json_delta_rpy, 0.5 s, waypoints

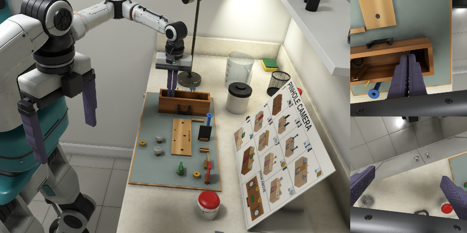R 312 -195 332, 0 0 -100, 29 96 0, 128. L 403 405 84, 0 0 -100, -98 -19 0, 3. Base. Camera 612 -649 789, -14 78 -60, 97 23 8

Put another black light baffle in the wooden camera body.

{"right": {"position": {"x": -0.1, "y": 0.2, "z": 0.0}, "rotation": {"roll": -0.1, "pitch": 0.0, "yaw": 0.6}}, "left": {"position": {"x": -0.4, "y": -0.1, "z": -4.7}, "grip": 0.10}, "base": {"forward": -0.5, "left": 0.0, "turn_left": 0.0}}
